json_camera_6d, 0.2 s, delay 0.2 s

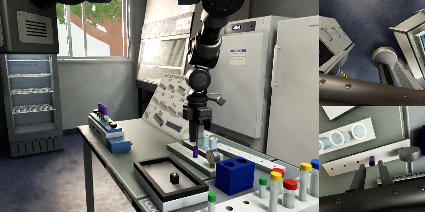R 124 117 848, 0 98 20, 41 18 -89, 30. L -721 -338 1221, 0 98 20, 96 6 -28, 110. Base. Camera 362, 0 -98 -20
{"right": {"position": [0.124, 0.117, 0.848], "rotation": [0.913, -0.081, 0.400, 0.408, 0.181, -0.895], "gripper": 0.030}, "left": {"position": [-0.721, -0.338, 1.221], "rotation": [0.286, -0.188, 0.940, 0.958, 0.058, -0.280], "gripper": 0.110}, "base": [0.000, 0.000, 0.000]}

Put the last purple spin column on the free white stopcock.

{"right": {"position": [0.124, 0.116, 0.848], "rotation": [0.913, -0.081, 0.399, 0.408, 0.181, -0.895], "gripper": 0.036}, "left": {"position": [-0.721, -0.338, 1.221], "rotation": [0.286, -0.187, 0.940, 0.958, 0.058, -0.280], "gripper": 0.110}, "base": [0.000, 0.000, 0.000]}
